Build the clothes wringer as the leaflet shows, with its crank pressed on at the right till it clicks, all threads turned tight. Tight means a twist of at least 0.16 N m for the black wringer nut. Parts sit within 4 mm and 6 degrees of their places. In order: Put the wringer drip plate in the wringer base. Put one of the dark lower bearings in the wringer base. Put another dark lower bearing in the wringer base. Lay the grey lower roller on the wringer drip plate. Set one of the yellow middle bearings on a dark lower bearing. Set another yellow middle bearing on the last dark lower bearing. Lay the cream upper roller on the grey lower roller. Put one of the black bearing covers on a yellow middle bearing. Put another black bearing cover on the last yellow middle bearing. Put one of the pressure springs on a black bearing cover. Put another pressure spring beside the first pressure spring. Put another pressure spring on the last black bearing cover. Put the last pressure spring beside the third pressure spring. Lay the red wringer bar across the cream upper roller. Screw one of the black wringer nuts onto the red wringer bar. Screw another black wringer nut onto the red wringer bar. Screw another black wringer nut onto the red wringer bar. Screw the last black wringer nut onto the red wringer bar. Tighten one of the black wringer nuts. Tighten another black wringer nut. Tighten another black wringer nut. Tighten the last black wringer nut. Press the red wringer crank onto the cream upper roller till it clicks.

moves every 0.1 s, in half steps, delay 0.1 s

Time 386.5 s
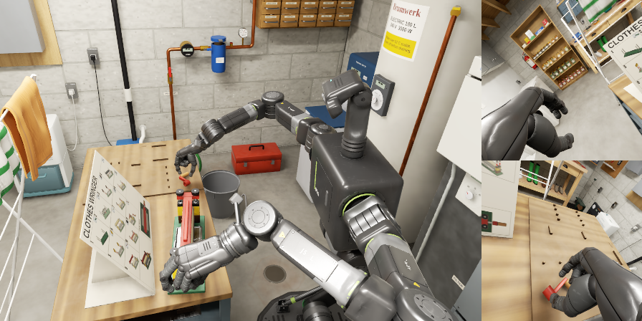C533 R452700542493598484408500540019t515523624i515571626m507543574r490540566l478540559e539644590 L477650368468594490590534528034t515478624i524429625m506429625r490460566l479461559e575623328

R506492494495542503500
R504494495497530502500
R502496496498516501500
hold
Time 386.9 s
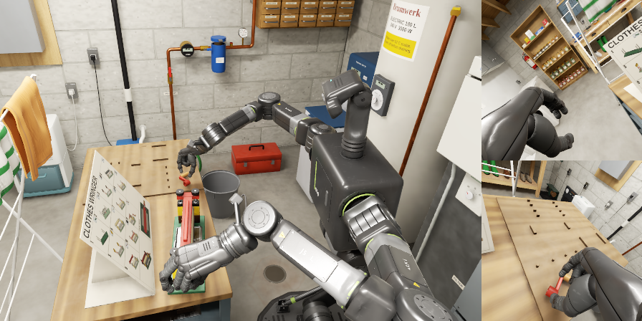C533 R453699542486598483422500562019t515523624i515571626m507543574r490540566l478540559e537644589 L477650368468594490590534528034t515478624i524429625m506429625r490460566l479461559e575623328

hold
R500516500500502500500e497498499
R500534500500504500500e492504495
R500544500e492510495
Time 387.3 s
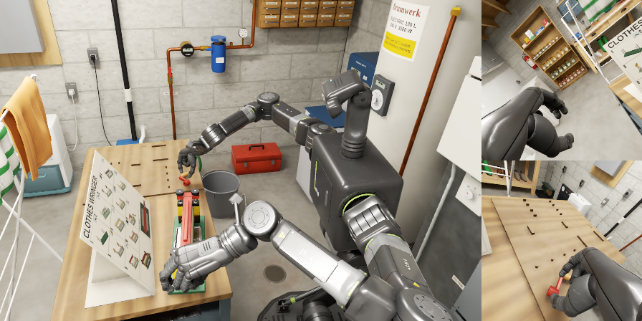C533 R453700541486598483424500564019t515523624i515571626m507543574r490540566l478540559e536644588 L477650368468594490590534528034t515478624i524429625m506429625r490460566l479461559e575623328

R502544499500502500500e492510495
R502538499
R502530499t500502500i500497500
R500516500t500505500i500494500
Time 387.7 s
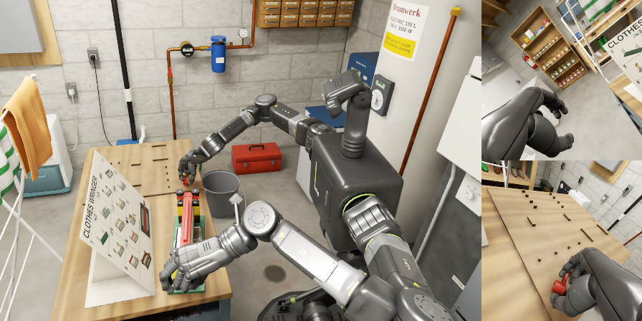C533 R452709541486598484425500566019t515523624i515571626m507543574r490540566l478540559e534646587 L477650368468594490590534528034t515478624i524429625m506429625r490460566l479461559e575623328

hold
Rt500504500i500494500
R503498501t500504500i500494500
Ri500494500
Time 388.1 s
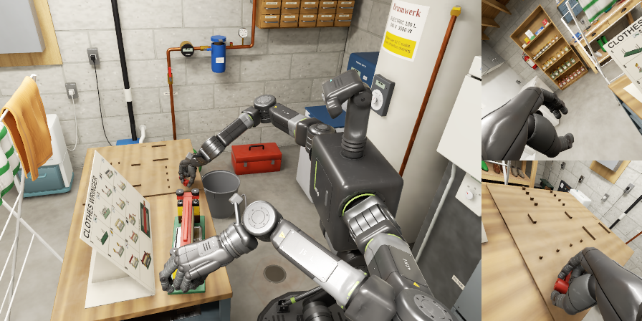C533 R452712541485598484425500566011t515528624i515565626m507543574r490540566l478540559e534647587 L477650368468594490590534528034t515478624i524429625m506429625r490460566l479461559e575623328

Rt500499500i500498499
Rt500507498i501492497m500500499r500500499l501500500
Rt501515496i502486495m500500497r500500497l501500498
Rt502520494i503482494
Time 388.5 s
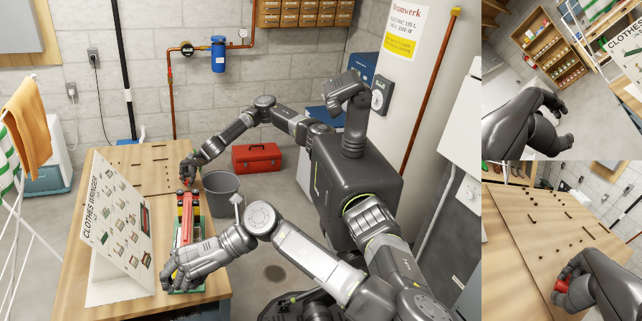C533 R453712541485598484425500566010t515528624i515562625m507543574r490540566l478540559e534647587 L477650368468594490590534528034t515478624i524429625m506429625r490460566l479461559e575623328

R500486500i503483494m500500497r500500497l501500497
R501468497i503482494m500500497r500500497
R503458489502494499500m500500497l501500498
R507462473502484496500m500500497r500500497l500500498
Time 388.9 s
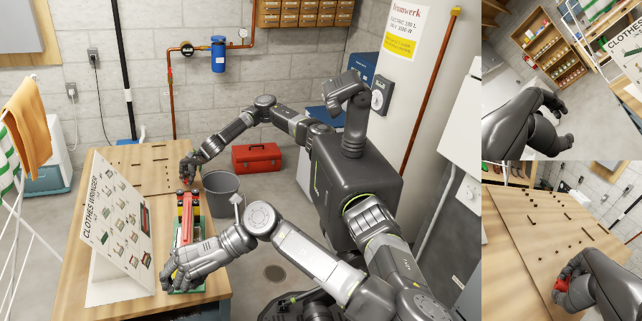C533 R452709541485598484425500566007t515530624i516561625m507543570r490540562l479540556e534646587 L477650368468594490590534528034t515478624i524429625m506429625r490460566l479461559e575623328

R510470459504474495500
R511478449505466497500i503482493m500500497r500501497l500500498
R512482443505464497500
R513482441507464496500m500500497r500501498l500501498
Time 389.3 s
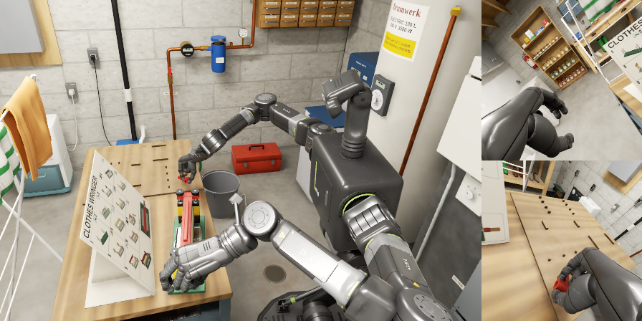C533 R455703532491598485413500550007t515530624i515561626m507544567r490540559l479540554e532644586 L477650368468594490590534528034t515478624i524429625m506429625r490460566l479461559e575623328

R513482441508464498500e480486486
R512482443508464498500m500501498r500501498
R512482443506462499500
R512482443506464499500m500501498r499501499l500501499
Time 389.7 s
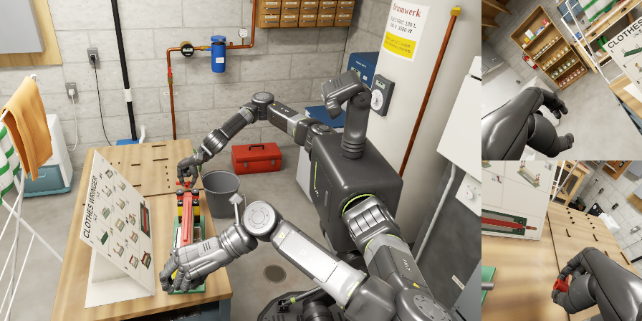C533 R457700522496599488404500529007t515530624i515561625m507544564r490541557l479541552e529642584 L477650368468594490590534528034t515478624i524429625m506429625r490460566l479461559e575623328

R514484442506464499500
R513484445507466500500
R511484453507470500500r500502499
R509488464504478500500
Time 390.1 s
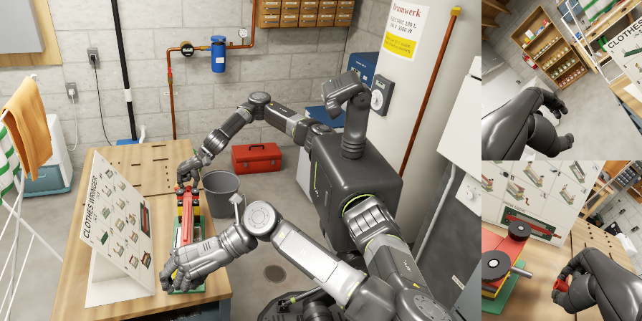C533 R459697510500600493400500504008t515530624i515561625m507545562r490542556l478542551e525641581 L477650368468594490590534528034t515478624i524429625m506429625r490460566l479461559e575623328

R505492478502486499500
R505494492500494500500
R503496501
hold
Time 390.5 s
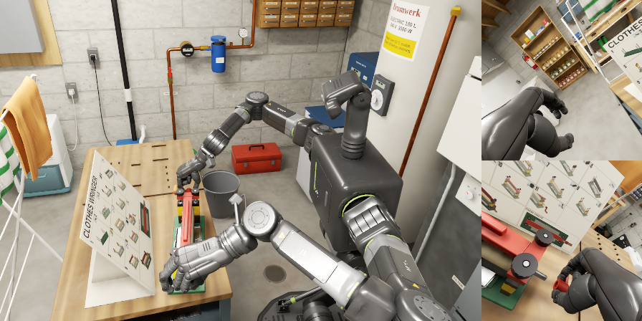C533 R461695505501600495400500492008t515530624i515561625m507545562r490543556l478542551e523640579 L477650368468594490590534528034t515478624i524429625m506429625r490460566l479461559e575623328

hold
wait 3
R501500502
hold
R501498502
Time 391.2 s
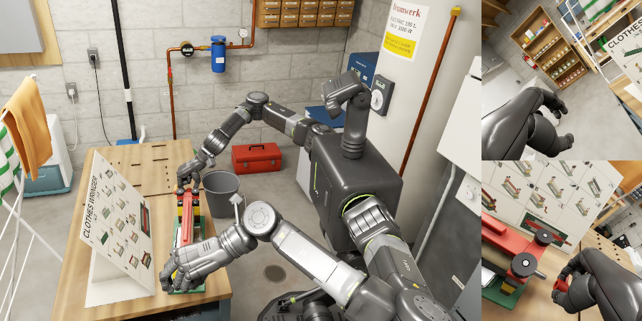C533 R461696505501600495400500492008t515530624i515561625m507545562r490543556l478542551e523640579 L477650368468594490590534528034t515478624i524429625m506429625r490460566l479461559e575623328

hold
hold
R502498499
R501500495
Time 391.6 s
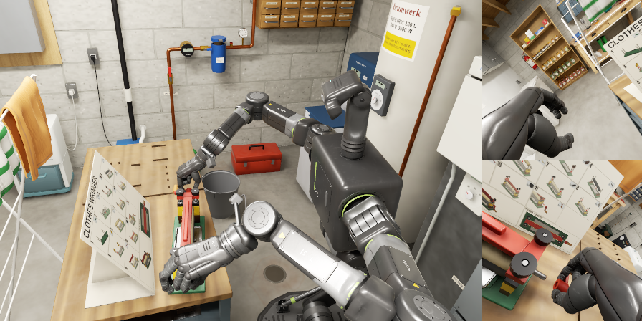C533 R460696505501600495400500492008t515530624i515561625m507545562r490543556l478542551e523640579 L477650368468594490590534528034t515478624i524429625m506429625r490460566l479461559e575623328

R503500489
R502502487503498501500
R502500487e489494490
R503500489e492492491
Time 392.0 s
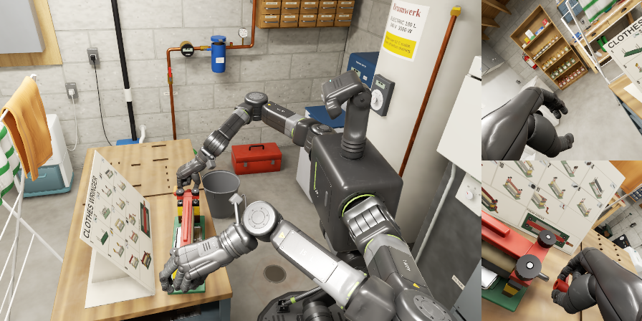C533 R460696503500600496400500492008t515530624i515561625m507545562r490543556l478542551e522640578 L477650368468594490590534528034t515478624i524429625m506429625r490460566l479461559e575623328

R503498489
R503498489
R503500489
R501498490
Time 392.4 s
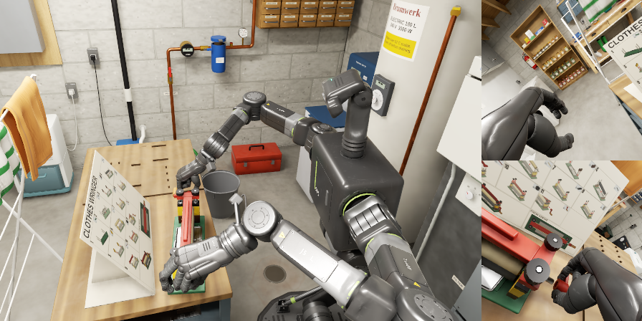C533 R461696501501600496400500491008t515530624i515561625m507545562r490543556l478542551e520639576 L477650368468594490590534528034t515478624i524429625m506429625r490460566l479461559e575623328

R502498492
R502498492
R504498491
R503498489
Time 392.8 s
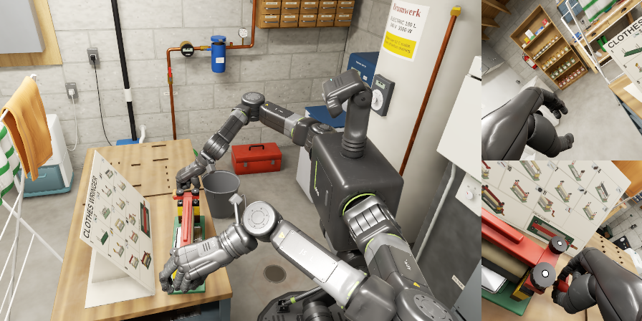C533 R461697499500600496400500492008t515530624i515561625m507545562r490543556l478542551e519639575 L477650368468594490590534528034t515478624i524429625m506429625r490460566l479461559e575623328

R504496488
R504496491
hold
hold
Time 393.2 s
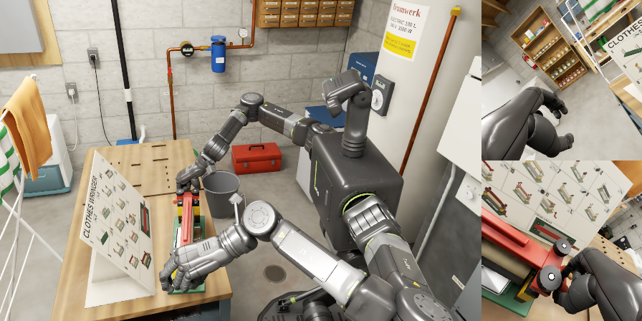C533 R461696497500600496400500492008t513530624i515561625m507545562r490543556l478542551e518639574 L477650368468594490590534528034t515478624i524429625m506429625r490460566l479461559e575623328

R502498499497500499500t504515496i502485495
R501498497495500499500t502506498i501494498
R501498497493500500500t500499500i500501500
R502498496494500501500t500499500
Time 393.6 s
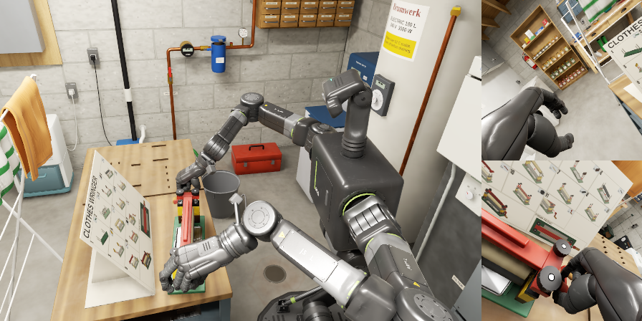C533 R461696497501600495400501492008t513530624i515561625m507545562r490543556l478542551e518640574 L477650368468594490590534528034t515478624i524429625m506429625r490460566l479461559e575623328

R502498496496500500500t501499500i500502500
Rt501498500i500502500
Rt501498500i500503500
Ri499503500m500500501r500499501l500500501
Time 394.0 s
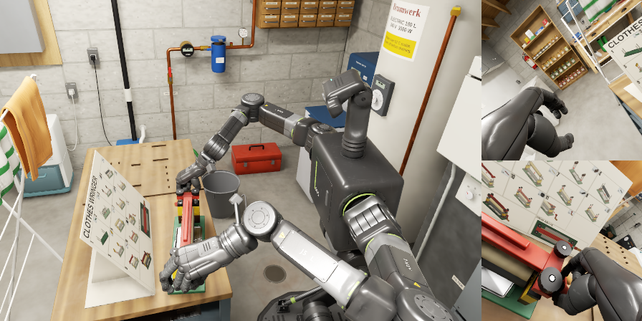C533 R461696496501600491400500492012t513527624i515564625m507545562r490543556l478542551e519640575 L477650368468594490590534528034t515478624i524429625m506429625r490460566l479461559e576623328

Rt501500500i500503500m500499505r500498504l501498502
Ri500502500m499499506l501497503
Rr500498506l500499503
R502492503498500501500t501498500i500502500m500498504r500500504l500499506 L501504506506496499500
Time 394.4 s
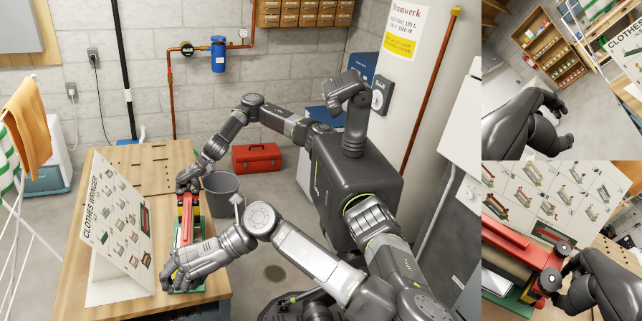C533 R461696496501600491400500492014t514526624i515567625m507544566r490541559l479540553e519640575 L477650368468594490590534528034t515478624i524429625m506429625r490460566l479461559e576623328

R502482503496500500500m500498504r500500504 L499514514515492493500
R500474504490500499500r500500503 L496528524524490490500
R500474507486500499500m500500502 L492544533536486485500
R500480516476504498500m500501502r500500502 L492554540544486485500
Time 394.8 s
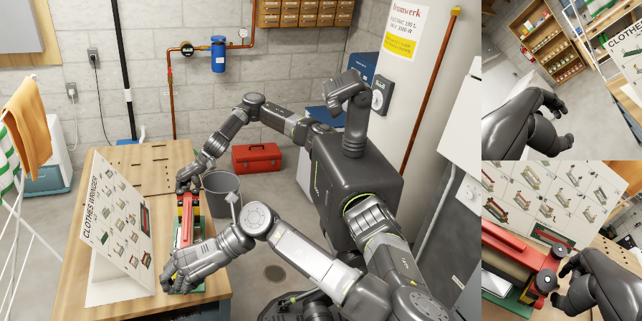C533 R461694496501599488400500492016t515525624i515569626m506542571r490541564l478539559e520640576 L477653371472596498590527535034t515478624i524429625m506429625r490460566l479461559e573622329

R502490527464508499500r500500502 L493558542549486484500
R501498537454512498500 L494560544553488487500
R503504540450512498500m500501501 L495562545554490488500
R502506538446512500500m500501501 L495568545554492493500
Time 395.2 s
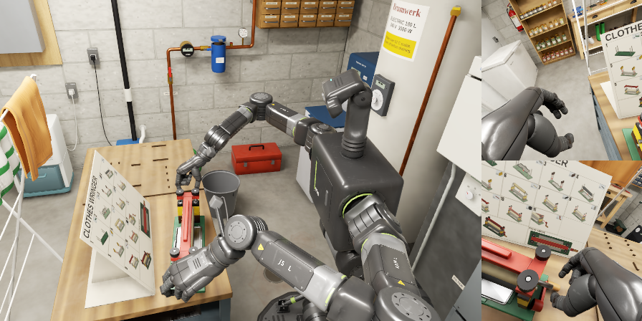C533 R461691500501594466400500497016t515525624i515569626m506542573r490541566l478539559e529643584 L475665380481594528587503549034t515478624i524429625m506429625r490460566l479461559e569624330

R502508534444512501500 L495570545555494497500e500534493
R503514528445512503500 L493572546557498501500e502536492
R502518522447512504500 L493572546556500503500e497536495
R503520517447512504500 L491574547552502508500
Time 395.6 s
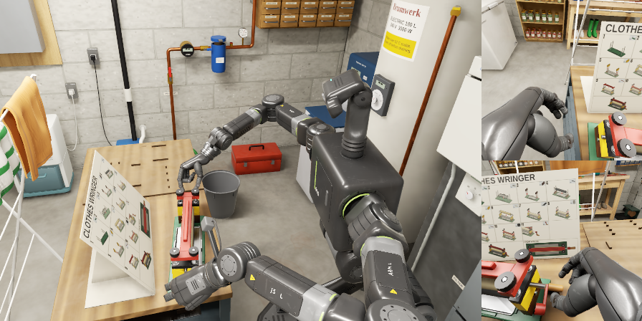C533 R461693506496571429400500506017t515525624i515569626m507543574r490541566l478539559e545648593 L473681393482573565585478548034t515478624i524429625m506429625r490460566l479461559e568633328

R503524512448512506500 L492574549549504512500
R502520511455510506500 L496564543543506513500
R503516505465506505500 L498550532531506512500
R502508503479504504500 L499530522518504510500
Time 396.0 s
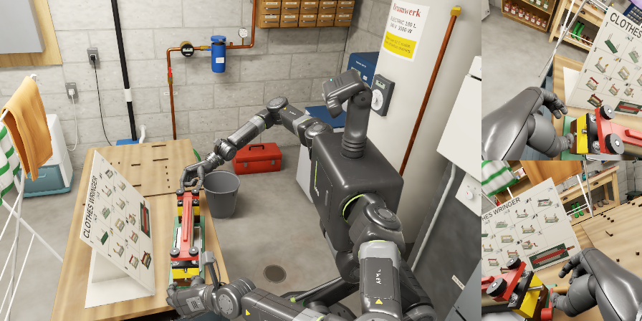C533 R461697508488545412401500513017t515525624i515569626m507543574r490541566l478539559e549652594 L472693402480549585588471538034t515478624i524429625m506429625r490460566l479461559e565640328

R503502501489502502500
L501500502503500501500
hold
hold
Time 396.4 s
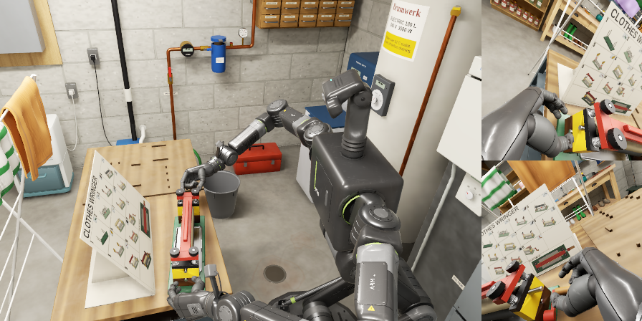C533 R461697509486536408401500515017t515525624i515569626m507543574r490541566l478539559e550654594 L472697405480541589590471534034t515478624i524429625m506429625r490460566l479461559e564644329

R500500500
Rt515507500i500511501m499500506r500499501
Rt539524493i501533497m498510531r499500517l501498505
Rt550544478i505558484m496553551r496527548l497507529
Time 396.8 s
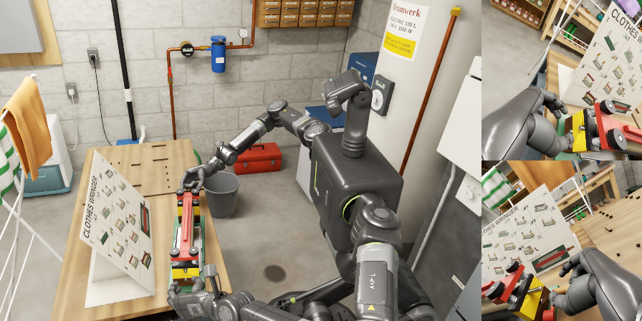C533 R461698509486536408401500515016t531531624i515582626m506543584r490539570l479538560e549654594 L472697405480541589589471534034t515478624i524429625m506429625r490460566l479461559e563644329

Rt537557462i507557475m497597530r492579546l488543544
Rt504559455i509538477m500598496r493598516l479578524
Rt490539469i507517486m502561476r496577484l484575497
Rt490519485i504505496m502514491r500525487l494536490
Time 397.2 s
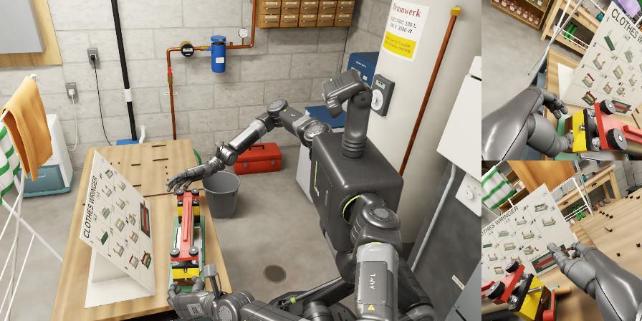C533 R461697509486536408401500515032t567592583i523637603m503641613r482624614l461594603e549654594 L472697405480541589589471534034t515478624i524429625m506429625r490460566l479461559e563644329

Rt495502500i498490510m500493506r501504496l499509493
Rt497487509i492461525m499455521r501480512l500493505
Rt489472513i491429526m500413501r504431509l507461511
Rt478460508i495423513m502409464r506408476l516429492
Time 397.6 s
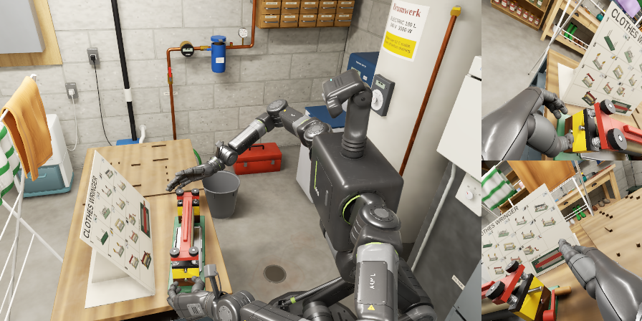C533 R461697509486536408401500515000t554590585i518604624m503602626r484612617l461604599e549654594 L472697405480541589589471534034t515478624i524429625m506429625r490460566l479461559e563644329

Rt469457497i499447501m503442453r506428451l516435468
Rt476470493i501477497r503471454l518467458
Rt487483496i500495499l508494474
Rt495494498m500499494r500500493l501499491
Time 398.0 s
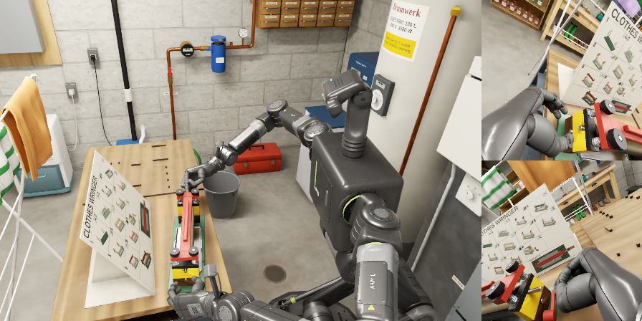C533 R461697509486536408401500515000t526550582i517554626m506544580r490540570l478539566e549654594 L472697405480541589589471534034t515478624i524429625m506429625r490460566l479461559e563644329

Rt499498499i500498499l500500496
Rt498498499i500497499m500500496l500500498 Lt515492501i500489501m500495502r500500501
Rt497498499i501496499 Lt539475493i501469498m500478504r500502515l500501504
Ri501496499 Lt550455478i502447486m499444496r496477547l496492529
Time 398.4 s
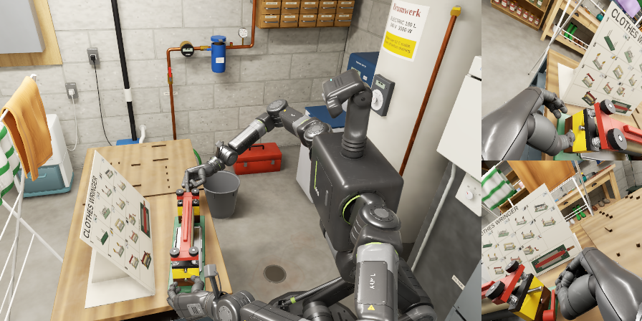C533 R461698509486536408401500515000t522545581i517550625m506544574r490540566l478539560e549654594 L472697405480541589589471534036t532470625i525417626m506422628r490461569l479461560e563644329

Ri500497499 Lt537442462i502442473m498430479r492426548l488458544
Lt504440455i501462478m498447477r492396513l479423525
Lt488459469i500484488m499472480r496418486l481429500
Ri500501500 Lt490482486i500495495m500495496r500470486l494460487
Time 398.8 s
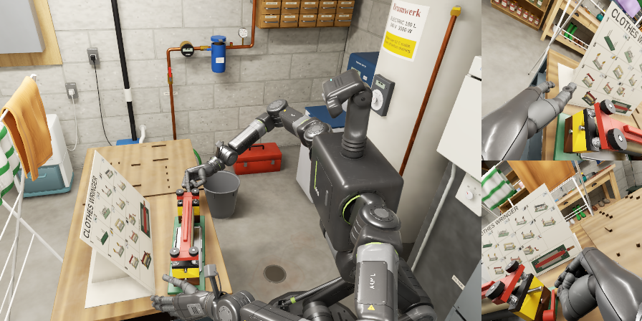C533 R461698509486536408401500515000t521545581i517547624m506544574r490540566l478539560e549654594 L472697405480541589589471534036t567408583i527362603m505354609r482376613l462406604e563644329

Lt496498500i496508507m499509507r501497498l500486490
Lt497515510i491536523m499548521r501526515l502502502
Ri500498500 Lt488529513i491570527m500590500r504568512l507539514
Lt476542507i495579515m502589467r507592477l515574496
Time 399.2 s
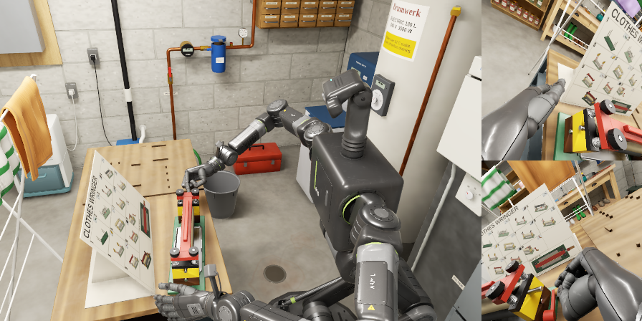C533 R461697509486536408401500515000t521545581i517548624m506544574r490540566l478539560e549654594 L472697405480541589589471534010t556405583i520381617m504380623r483375613l460385593e563644329

Lt468544495i499554502m502556452r506571452l516570467
Ri500501500 Lt477531494i501528496m502518467r504531452l506540459
Lt486517497i501510497r501505477l504510474
Lt495503497m500501494r500500492l504500492
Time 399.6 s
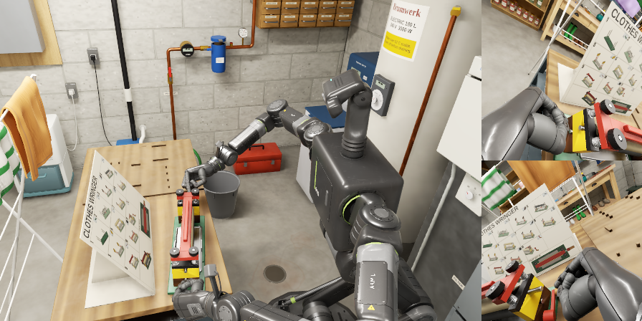C533 R461697509486536408401500515000t521545581i517547624m506544574r490540566l478539560e549654594 L472697405480541589589471534000t524454583i517450625m506456578r490460569l476462564e563644329

Lt497502498i500502500m500500496l501499495
Rt500500508i499508503 Li500502500
Rt498491529i497527505 Lt499502499i500501500
Rt496467542i498546502 Li500501500
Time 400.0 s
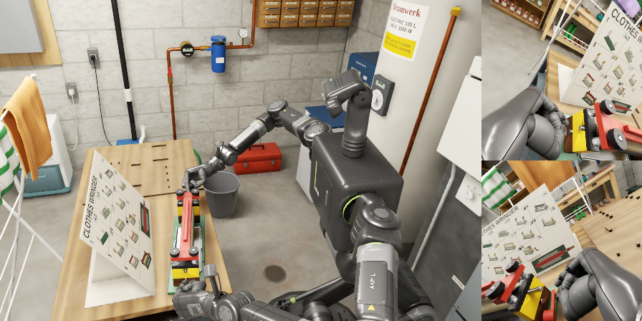C533 R461697509486536408401500515000t521545585i517552626m506544574r490540566l478539560e549654594 L472697405480541589589471534000t521455581i517452625m506456575r490460566l477461560e563644329

Rt495449534i499547497l501500500
Rt496453515i500532495
Rt498471500
Ri500507498
